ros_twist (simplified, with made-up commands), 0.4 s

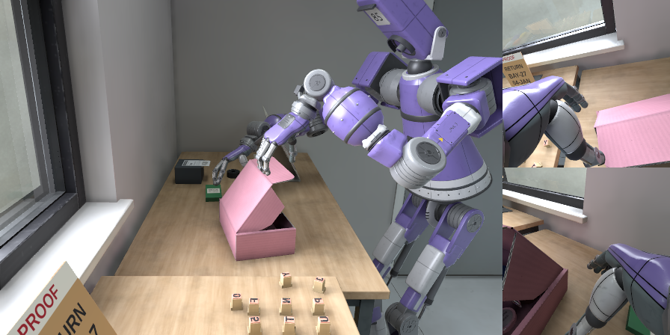R 586 -225 110, 10 46 -88, 99 -2 10, 96, tips 15 -15 122, 21 108 123, 4 109 124, -13 109 120. L 562 86 273, -10 -21 -97, -98 -15 13, 76, tips 15 -1 124, 21 -92 125, 4 -92 125, -13 -93 122. Base. Camera 945 968 569, -32 -90 -31, -95 33 2

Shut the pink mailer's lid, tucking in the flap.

right_twist: {linear: {x: 0.076, y: 0.114, z: -0.119}, angular: {x: -0.24, y: -0.21, z: 0.66}}
right_gripper: {position: 0.096}
right_thumb: {thumb_x: 0.000, thumb_y: 0.000, thumb_z: 0.000}
right_index: {index_x: 0.000, index_y: 0.000, index_z: 0.000}
right_middle: {middle_x: 0.000, middle_y: 0.000, middle_z: 0.000}
right_ring: {ring_x: 0.000, ring_y: 0.000, ring_z: 0.000}
left_twist: {linear: {x: 0.020, y: -0.223, z: -0.007}, angular: {x: 0.28, y: 0.17, z: -0.40}}
left_gripper: {position: 0.075}
left_thumb: {thumb_x: 0.000, thumb_y: 0.000, thumb_z: 0.000}
left_index: {index_x: 0.000, index_y: 0.000, index_z: 0.000}
left_middle: {middle_x: 0.000, middle_y: 0.000, middle_z: 0.000}
left_ring: {ring_x: 0.000, ring_y: 0.000, ring_z: 0.000}
cmd_vel: {linear: {x: 0.000, y: 0.000}, angular: {z: 0.000}}
